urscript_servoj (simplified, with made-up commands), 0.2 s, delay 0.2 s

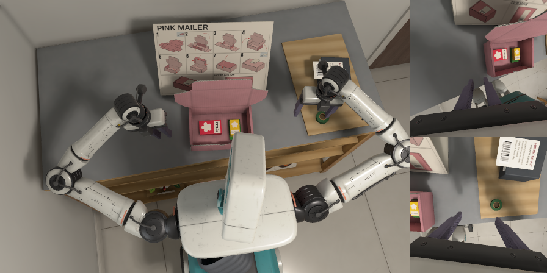R joints 133 68 -108 110 -67 106 -126, 374 -340 126, -1 0 -100, -19 -98 0, 100. L joints 103 58 -70 114 -60 100 -121, 362 191 142, -2 -30 -95, -9 -95 31, 30. Torso joints 204. Base. Camera -81 110 1373, 32 -5 -95, -14 -99 0
right: servoj([2.3195, 1.1795, -1.8785, 1.9131, -1.1689, 1.8514, -2.2037])
right: rq_move(55)
left: servoj([1.7911, 1.0190, -1.2138, 1.9849, -1.0460, 1.7463, -2.1123])
left: rq_move(196)
set_torso([0.204])
set_base([0.000, 0.000, 0.0000])

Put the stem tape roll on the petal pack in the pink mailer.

right: servoj([2.3012, 1.2323, -1.8772, 1.8431, -1.2295, 1.8866, -2.3047])
right: rq_move(95)
set_base([0.000, 0.000, -0.0001])
